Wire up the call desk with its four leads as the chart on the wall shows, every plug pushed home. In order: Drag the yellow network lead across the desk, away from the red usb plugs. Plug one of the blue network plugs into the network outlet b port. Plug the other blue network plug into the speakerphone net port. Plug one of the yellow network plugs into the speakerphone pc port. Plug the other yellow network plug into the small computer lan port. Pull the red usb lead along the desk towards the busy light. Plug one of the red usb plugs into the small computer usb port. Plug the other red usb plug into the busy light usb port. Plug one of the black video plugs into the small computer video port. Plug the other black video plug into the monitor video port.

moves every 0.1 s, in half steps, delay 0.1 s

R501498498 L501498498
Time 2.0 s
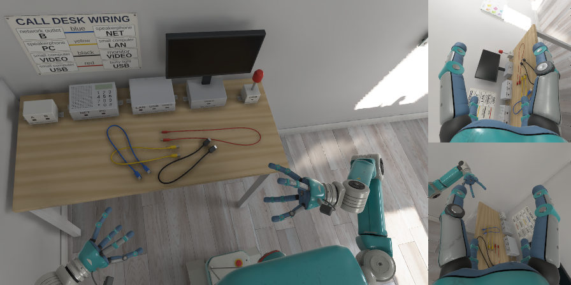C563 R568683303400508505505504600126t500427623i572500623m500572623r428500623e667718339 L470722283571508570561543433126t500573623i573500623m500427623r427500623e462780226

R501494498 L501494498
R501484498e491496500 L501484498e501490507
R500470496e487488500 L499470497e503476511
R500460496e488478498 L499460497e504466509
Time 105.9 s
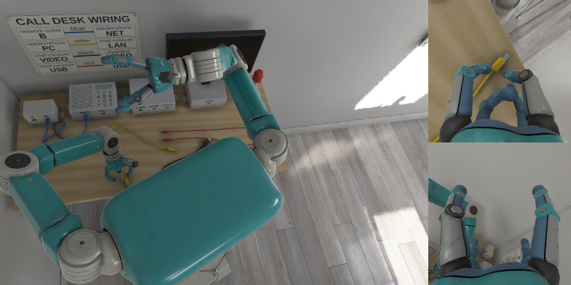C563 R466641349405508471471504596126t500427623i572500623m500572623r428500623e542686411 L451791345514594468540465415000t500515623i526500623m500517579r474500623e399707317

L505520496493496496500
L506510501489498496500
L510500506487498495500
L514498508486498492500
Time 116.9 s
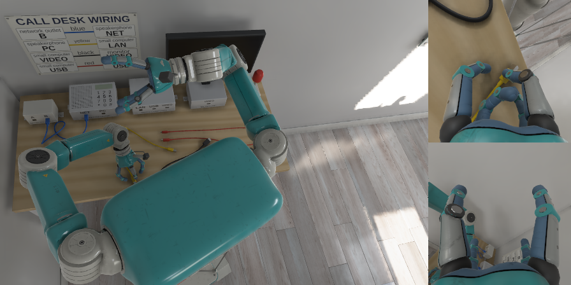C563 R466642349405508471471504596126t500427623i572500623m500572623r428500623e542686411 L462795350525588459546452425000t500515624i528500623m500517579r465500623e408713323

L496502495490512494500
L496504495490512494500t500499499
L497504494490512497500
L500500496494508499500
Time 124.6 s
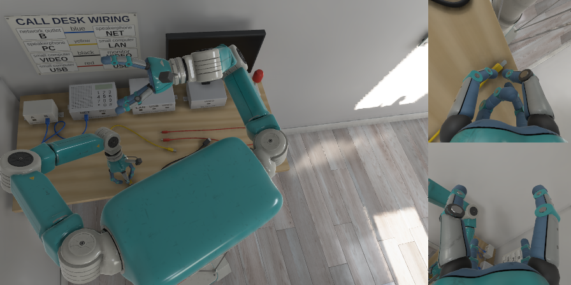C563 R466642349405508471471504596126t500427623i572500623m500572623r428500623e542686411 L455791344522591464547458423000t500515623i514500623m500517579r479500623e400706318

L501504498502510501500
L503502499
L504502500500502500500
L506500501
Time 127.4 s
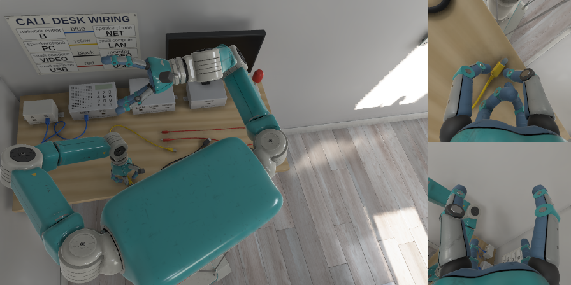C563 R466642349405508471471504596126t500427623i572500623m500572623r428500623e542686411 L455793345508598479531478408000t500517623i528500624m500517579r479500623e401703320

L501506498518508506500
L501504498
hold
hold
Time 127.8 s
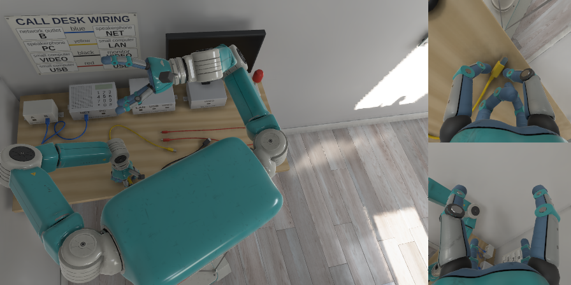C563 R466642349405508471471504596126t500427623i572500623m500572623r428500623e542686411 L455794345503599488527488404000t500517623i528500624m500517579r479500623e401702320

hold
L501498498i494500500
hold
hold
hold
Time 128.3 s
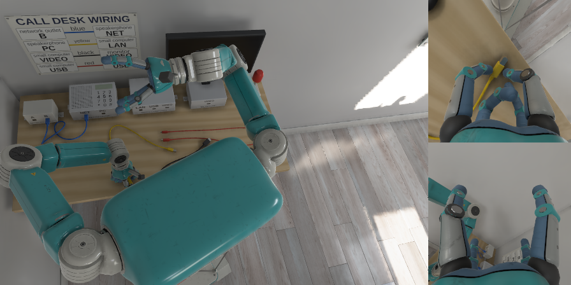C563 R466642349405508471471504596126t500427623i572500623m500572623r428500623e542686411 L455794345504599488527488404000t500517623i524500624m500517579r479500623e401702320

hold
hold
hold
L501498498502500501500
hold
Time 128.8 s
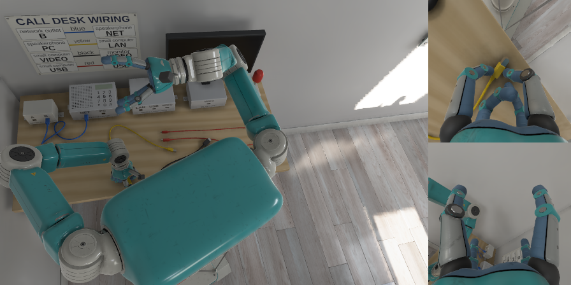C563 R466642349405508471471504596126t500427623i572500623m500572623r428500623e542686411 L455794345504599488527488404000t500517623i522500624m500517579r479500623e401702320

hold
Li496500500
hold
hold
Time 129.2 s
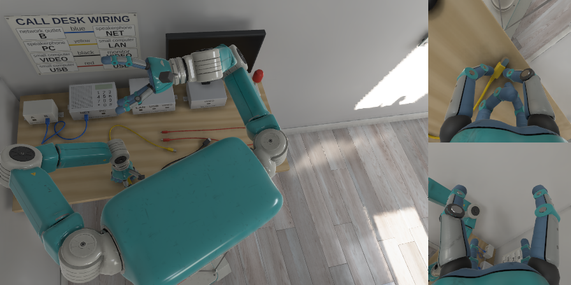C563 R466642349405508471471504596126t500427623i572500623m500572623r428500623e542686411 L455794345503599489527488404000t500517623i522500624m500517579r479500623e401702320

Li497500499
Lt500499500i496500498
Li495500498
Lt500498499i495500498
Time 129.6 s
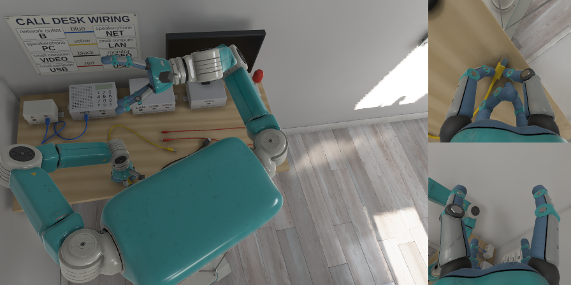C563 R466642349405508471471504596126t500427623i572500623m500572623r428500623e542686411 L455794345503599489527488404000t500517623i519500623m500517579r479500623e401702320

Lt500497499
Lt500496498i498500499
Li499500499
Li501500500
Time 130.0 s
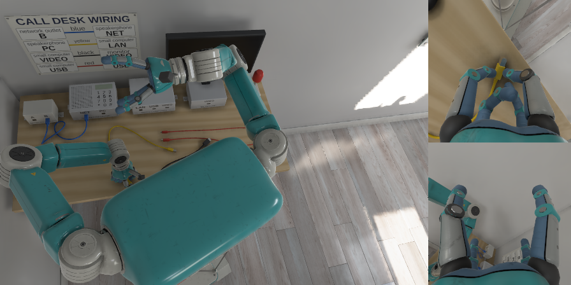C563 R466642349405508471471504596126t500427623i572500623m500572623r428500623e542686411 L455794345503599489527488404000t500516623i517500623m500517579r479500623e401702320

Li502500501
L502498501498500499500
L502498501488498497500t500503501
L502500501476496493500t500505502i499500500
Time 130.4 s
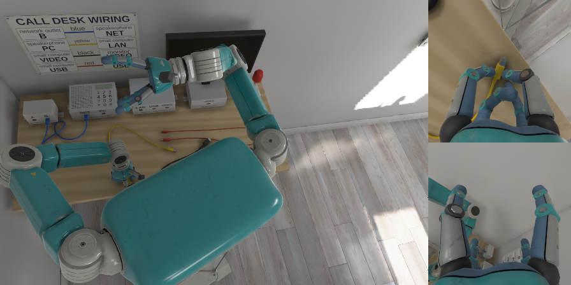C563 R466641349405508471471504596126t500427623i572500623m500572623r428500623e542686411 L455794345503599488527488404000t500514622i519500623m500517579r479500623e401702320

L502500504471496490500t500507503i498500499
L504500505468494488500t500502501
L506500506465492489500t500499500i499500500
L507500504465492489500
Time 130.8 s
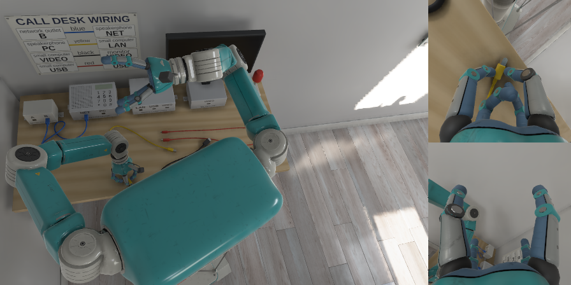C563 R466642349405508471471504596126t500427623i572500623m500572623r428500623e542686411 L455794346511594468529467410000t500520624i518500623m500517579r479500623e404706322

L507502504468492488500t500498499
L507504504469492486500
L505502503470492487500
L505502503476494490500
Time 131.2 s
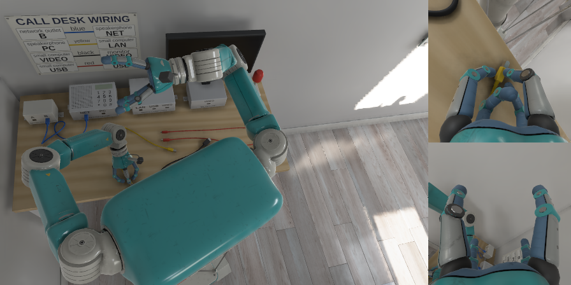C563 R466642349405508471471504596126t500427623i572500623m500572623r428500623e542686411 L457795346522582446530442424000t500517623i518500623m500517579r479500623e410714324

L504500500487496495500
hold
hold
hold
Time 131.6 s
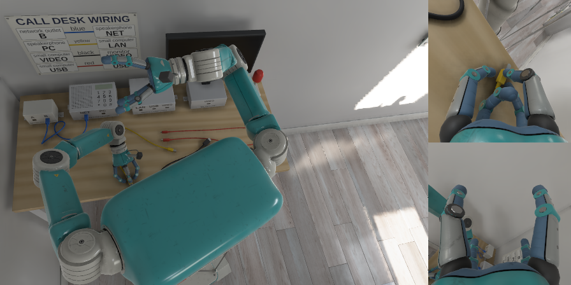C563 R466641349405508471471504596126t500427623i572500623m500572623r428500623e542686411 L458795346527573438529432433000t500517623i518500623m500517579r479500623e414718325

Lt500498500i495500500r495500500
hold
hold
hold
hold
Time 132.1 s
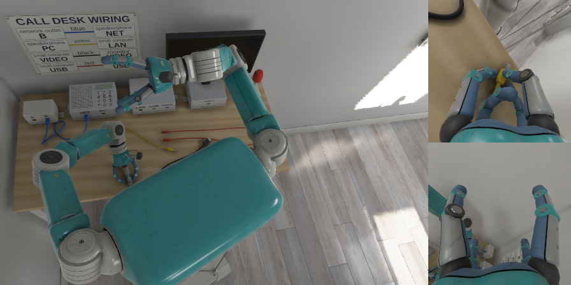C563 R466642349405508471471504596126t500427623i572500623m500572623r428500623e542686411 L458795346527574438529432432000t500515623i514500624m500517579r475500623e414718325

hold
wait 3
L499498497497494498500
L499498497493488496500
L503498499494490499500
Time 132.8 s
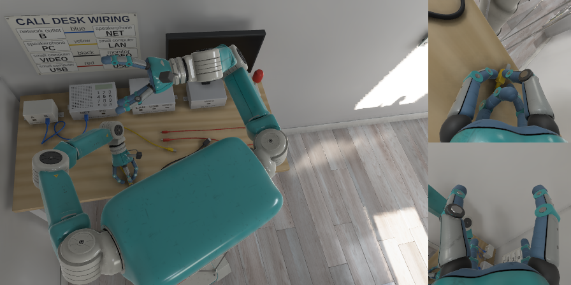C563 R466642349405508471471504596126t500427623i572500623m500572623r428500623e542686411 L458795346530572438531431435000t500515623i513500623m500517579r474500623e414718324

L506498501
L508498502500498500500
L508498502
L510498503
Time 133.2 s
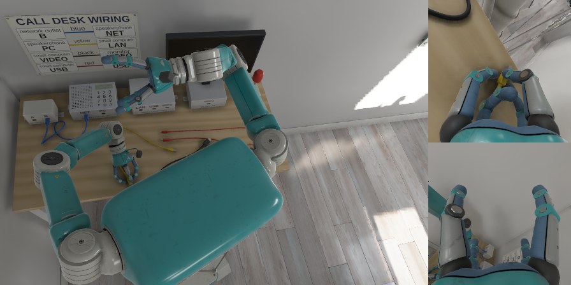C563 R466641349405508471471504596126t500427623i572500623m500572623r428500623e542686411 L459796347533571438533430437000t500515623i513500623m500517579r474500623e414720324

L510496503
L505496503
hold
hold
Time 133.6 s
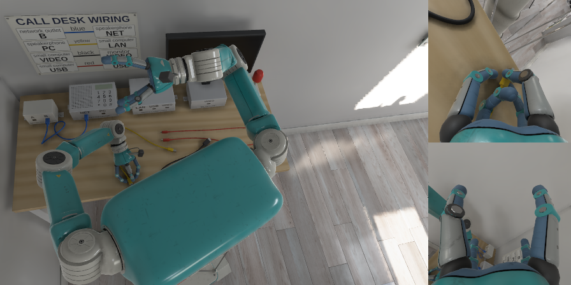C563 R466642349405508471471504596126t500427623i572500623m500572623r428500623e542686411 L460796347533571438533430437000t500515623i513500623m500517579r474500623e416720325

hold
L498494496505500503500
L496490495509500505500
L492490493510500506500
L492494490509500505500
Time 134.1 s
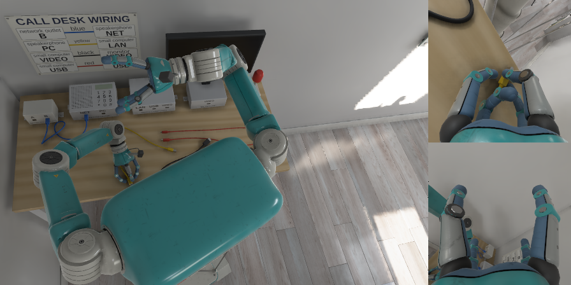C563 R466642349405508471471504596126t500427623i572500623m500572623r428500623e542686411 L460795347531574440534432435000t500515623i513500623m500517579r474500623e414718324

L494498494505500503500
hold
L501498498
hold
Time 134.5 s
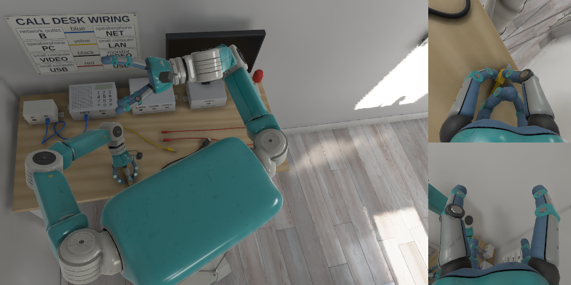C563 R466642349405508471471504596126t500427623i572500623m500572623r428500623e542686411 L458795346529577443536436432000t500515623i513500623m500517579r474500623e411716323

hold
L501500498501496498500
L501504498501494498500
hold
L501500498
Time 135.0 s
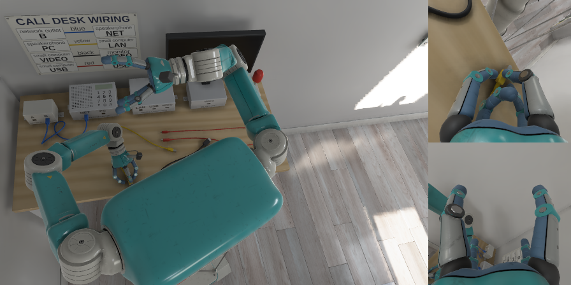C563 R466642349405508471471504596126t500427623i572500623m500572623r428500623e542686411 L458795346531577444537436432000t500515623i513500623m500517579r474500623e410717322

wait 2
Lt500499500
L501500498
hold
Lt500498499
hold
Lt500498498
Lt500498498
L504498500
L508498502t500498499
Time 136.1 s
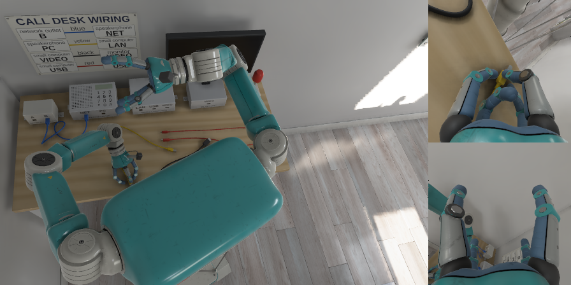C563 R466642349405508471471504596126t500427623i572500623m500572623r428500623e542686411 L458796346531577444537436433000t500514622i513500623m500517579r474500623e410717322

L509498505t500498500
L507498504t500498501
Lt500498502
L503500499
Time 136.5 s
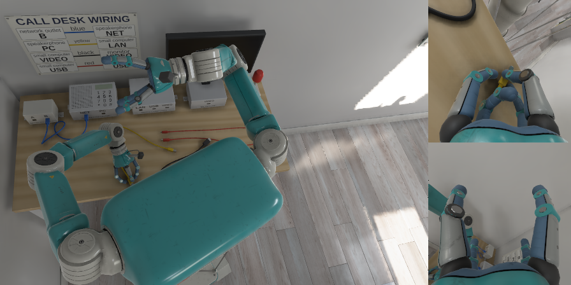C563 R466642349405508471471504596126t500427623i572500623m500572623r428500623e542686411 L460796347531577444537436433000t500514622i513500623m500517579r474500623e411717323

hold
Lt500499499
Lt500500498
L499498497t500501496
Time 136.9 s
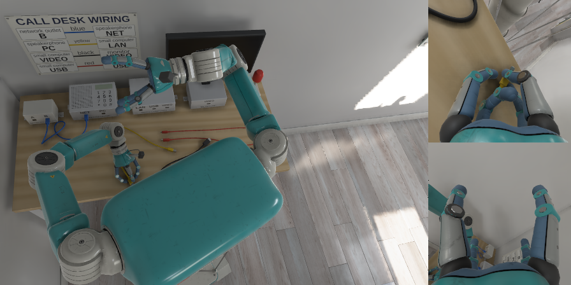C563 R466642349405508471471504596126t500427623i572500623m500572623r428500623e542686411 L460795347532577444537436433000t500514624i513500623m500517579r474500623e412717323

L499488495505498499500t500501496e484484495
L495476493512496495500t500501498
L489474491520494493500t500501502
L485480489527492490500
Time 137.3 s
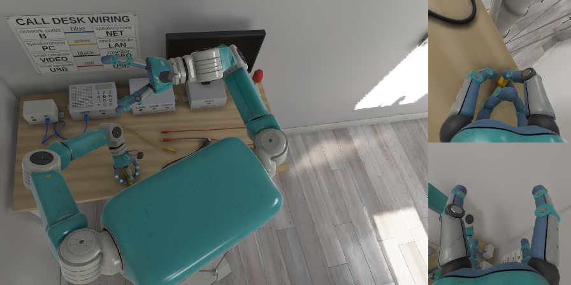C563 R466641349405508471471504596126t500427623i572500623m500572623r428500623e542686411 L460794347533579448537438431000t500515620i513500623m500517579r474500623e408714322

L486482487527492490500t500500502
L490484489523494493500t500499501
L495490493514496496500
hold
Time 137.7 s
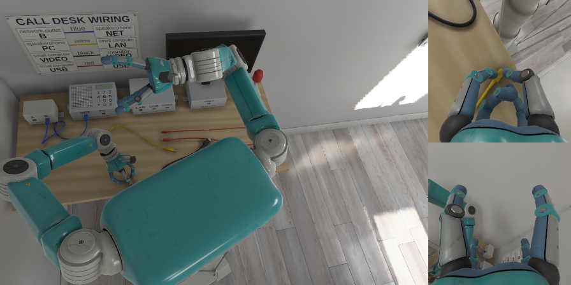C563 R466642349405508471471504596126t500427623i572500623m500572623r428500623e542686411 L457790345541584465537450422000t500516623i513500623m500517579r474500623e397710313

hold
hold
hold
Lt500502500i509500500r506500500
Lr512500501
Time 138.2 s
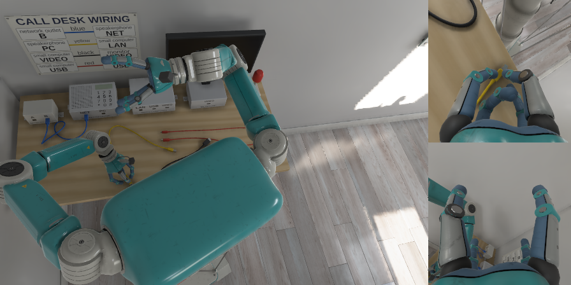C563 R466642349405508471471504596126t500427623i572500623m500572623r428500623e542686411 L457790345542585467537451421000t500515623i513500623m500517579r474500623e395710312

Lr512500500
Li504500500r511500499
hold
hold
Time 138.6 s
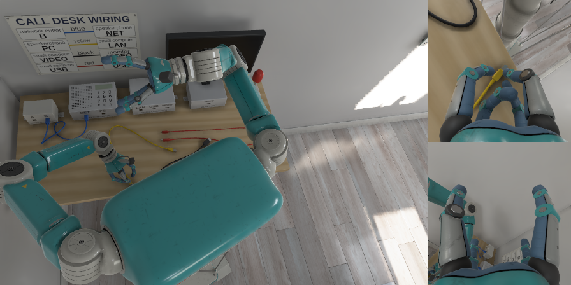C563 R466641349405508471471504596126t500427623i572500623m500572623r428500623e542686411 L457790345542585467537451421000t500517623i521500623m500517579r486500624e396710312

hold
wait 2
L498502499502504489500
L496508500505506480500
L496512500504506477500
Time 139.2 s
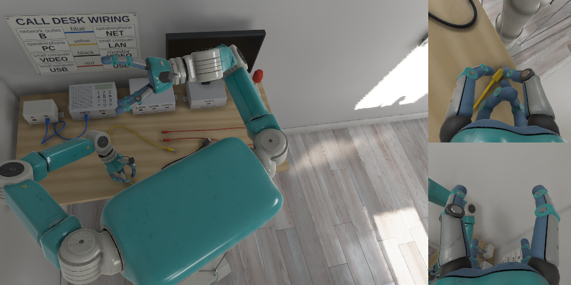C563 R466641349405508471471504596126t500427623i572500623m500572623r428500623e542686411 L457790345544584467535450420000t500517623i522500623m500517579r488500623e395711311

L497514498504508477500
L500514500503506483500
L500512500502502489500
hold
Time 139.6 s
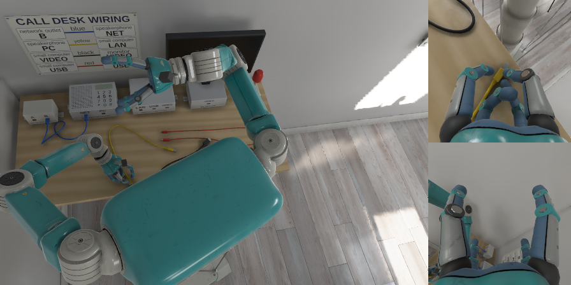C563 R466642349405508471471504596126t500427623i572500623m500572623r428500623e542686411 L456794345555577467523448418000t500517623i522500623m500517579r488500623e395718307

L501500498
L501498498500500500500
hold
Li492500500r505500500
Li490500500
hold
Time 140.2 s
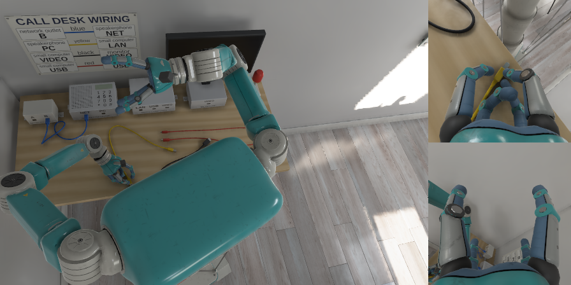C563 R466642349405508471471504596126t500427623i572500623m500572623r428500623e542686411 L456795345557575467521447418000t500517623i521500623m500517579r489500623e395719307

hold
Li497500499
Li495500498r502500500
Li494500497r504500499
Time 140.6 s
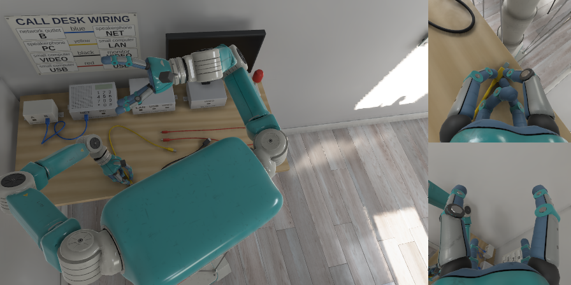C563 R466642349405508471471504596126t500427623i572500623m500572623r428500623e542686411 L456795345557575467521447418000t500517623i514500624m500517579r492500623e395719307

Li492500497
Lr505500498
Lr505500498
Li495500498r506500497
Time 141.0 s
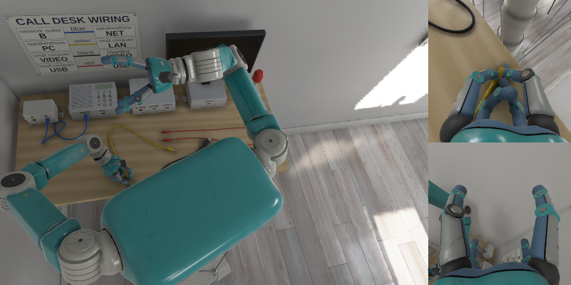C563 R466641349405508471471504596126t500427623i572500623m500572623r428500623e542686411 L456794345557575467521447418000t500517623i511500623m500517579r493500624e395719307

hold
hold
L503498499494500510500
L506496501489500519500
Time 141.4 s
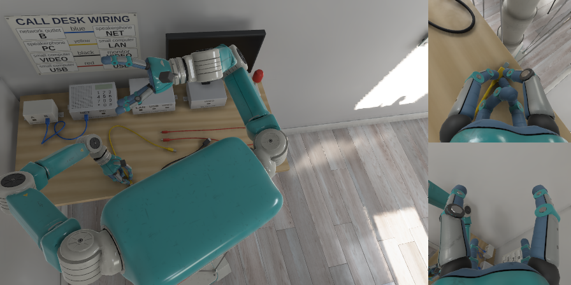C563 R466642349405508471471504596126t500427623i572500623m500572623r428500623e542686411 L456794345557575467521447418000t500517623i511500623m500517579r493500624e395719307

L508496502485500526500
L508496502484500528500
L508496502483500529500
L509498501483502529500
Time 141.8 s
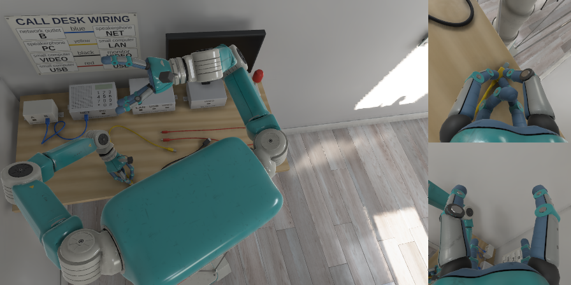C563 R466642349405508471471504596126t500427623i572500623m500572623r428500623e542686411 L457794345544580459531444423000t500517623i511500623m500517579r494500623e400715314

L509498501483502529500
L509498501483500529500
L509500501483500529500i501500500r499500500
L509500501483500529500i502500500r499500499
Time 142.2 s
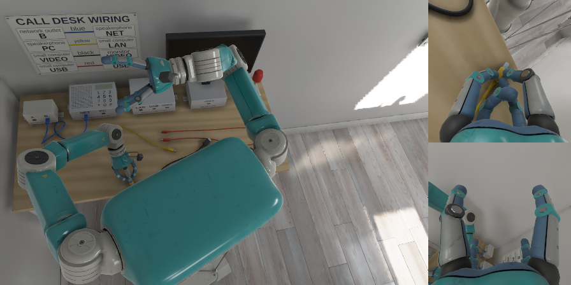C563 R466642349405508471471504596126t500427623i572500623m500572623r428500623e542686411 L458793346526582448543443430000t500517623i511500623m500517579r494500623e408712323

L509500501483500529500r498500499
L508500502484500528500
L508500502484500528500r499500500
L506500501484502528500i500500501r500500501
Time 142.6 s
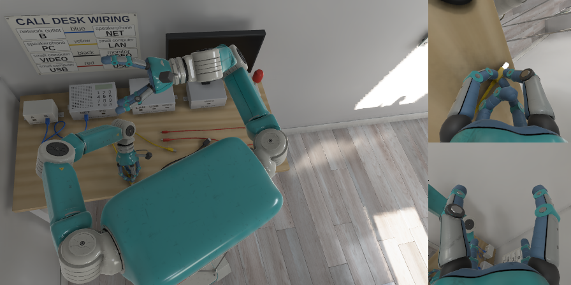C563 R466642349405508471471504596126t500427623i572500623m500572623r428500623e542686411 L459794347508578438556445438000t500517623i513500623m500517579r492500622e419712330

L506500501485502526500i499500501r501500501
L506500501488500521500i498500500
L505498499493500512500i497500500
Li496500499
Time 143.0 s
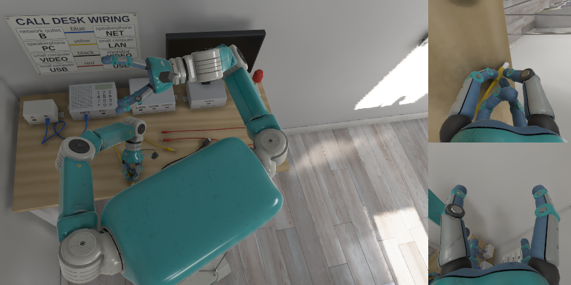C563 R466641349405508471471504596126t500427623i572500623m500572623r428500623e542686411 L460794347494571430565450443000t500517623i512500624m500517579r492500623e431715334

L501498498i498500499r502500499
Li498500498r503500499
Lt500497500i503500499r505500498
Li506500499
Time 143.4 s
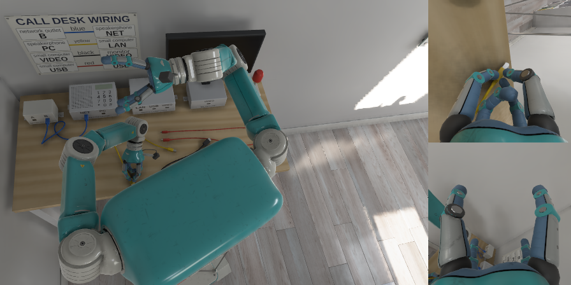C563 R466641349405508471471504596126t500427623i572500623m500572623r428500623e542686411 L460794347493570429566450444000t500517623i511500623m500517579r492500624e432715334

Li508500500r506500497
Li504500501
Li500500501
Lr503500498
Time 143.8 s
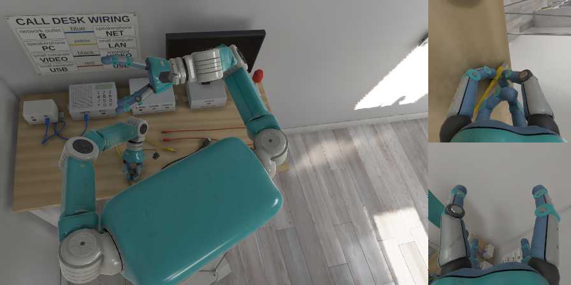C563 R466641349405508471471504596126t500427623i572500623m500572623r428500623e542686411 L460794347492570429566450444000t500514623i517500623m500517579r495500623e432715334

Li497500500r500500499
Lr497500500
Lr494500502
Lr492500504
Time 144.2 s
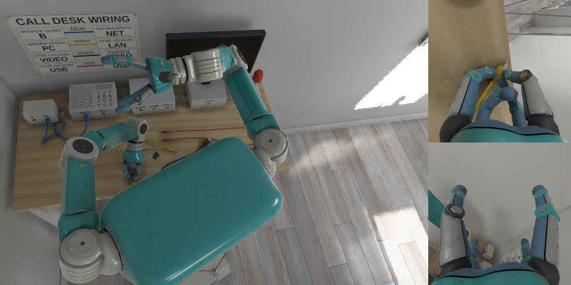C563 R466642349405508471471504596126t500427623i572500623m500572623r428500623e542686411 L460794347493570429566450444000t500514623i515500623m500517579r496500621e432715334

Lr493500505
Lr497500503
Lr503500501
Lr509500497
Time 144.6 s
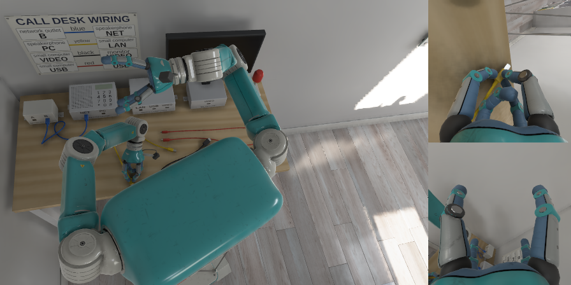C563 R466642349405508471471504596126t500427623i572500623m500572623r428500623e542686411 L460794347493570429566450444000t500514623i514500623m500517579r487500626e432715334

Lr514500493
Lr514500492
hold
hold
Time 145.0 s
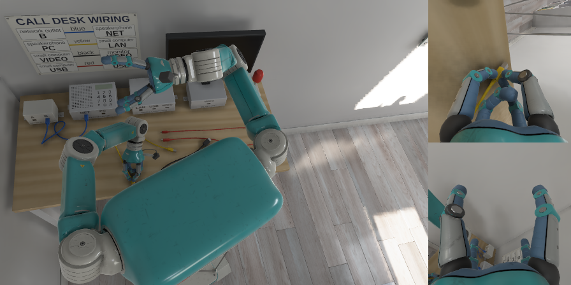C563 R466641349405508471471504596126t500427623i572500623m500572623r428500623e542686411 L460794347493570429566450444000t500514623i514500623m500517579r495500623e432715334

L501500498510506506500i499500501e497482505
L502500497521512512500
L503500495526516515500i498500501
L504500493528518516500i497500500
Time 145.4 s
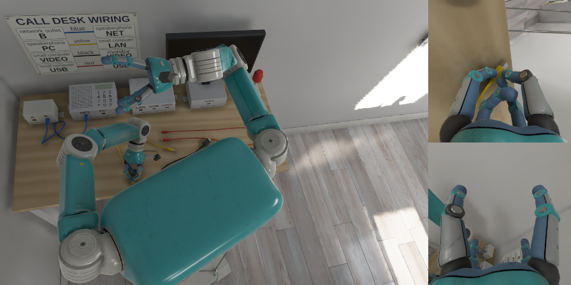C563 R466641349405508471471504596126t500427623i572500623m500572623r428500623e542686411 L460793347486575435566457438000t500514623i515500624m500517579r498500621e431711335

L504500493528520516500i497500499
L502502492528520516500i497500497
L501502494526518515500
L501502494521514512500i500500499
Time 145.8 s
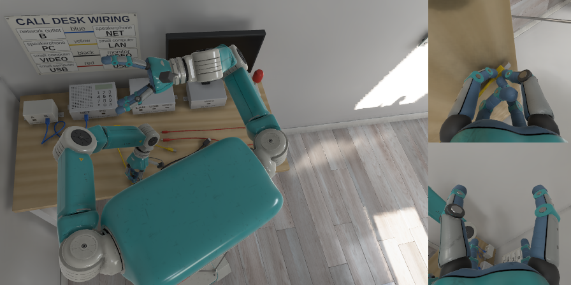C563 R466641349405508471471504596126t500427623i572500623m500572623r428500623e542686411 L461793347469583454559479422000t500514623i514500625m500517579r499500621e432703337

L500502496514508508500t500499500
L499504497t500499500
Lt500498500
hold
